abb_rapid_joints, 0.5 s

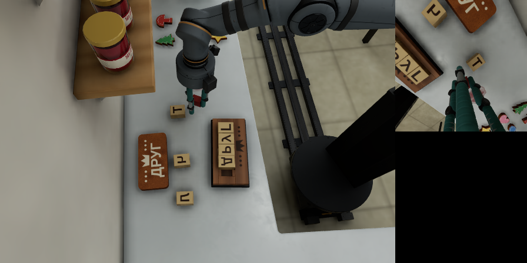R joints 46 -20 77 34 -17 78 -121, 655 -325 63, 7 6 -100, 94 -32 5, 36. Torso joints 954. Base. Camera 824 82 839, -16 -38 -91, -90 44 -2
MoveAbsJ [46.1,-19.9,77.2,34.3,-17.0,78.2,-121.4], vmax, fine, tool0;
g_MoveTo 35.8;
Set_torso [953.5];
Set_base [0.0,0.0,0.0];

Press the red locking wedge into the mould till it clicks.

MoveAbsJ [53.6,-38.4,69.8,45.4,-15.1,73.5,-116.9], vmax, fine, tool0;
g_MoveTo 23.8;
Set_torso [954.7];
